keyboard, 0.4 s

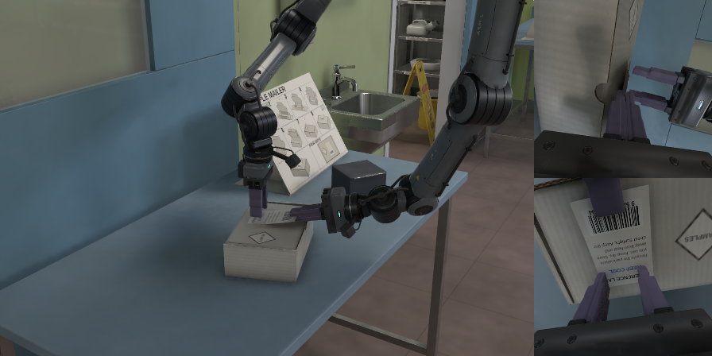R -32 619 1370, -2 100 1, -23 0 -97, 40. L 55 629 1348, -95 20 22, -20 -98 5, 0. Base. Camera 1574, -1 37 93, 100 2 0

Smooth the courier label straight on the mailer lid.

R> f15 s1 L> x1
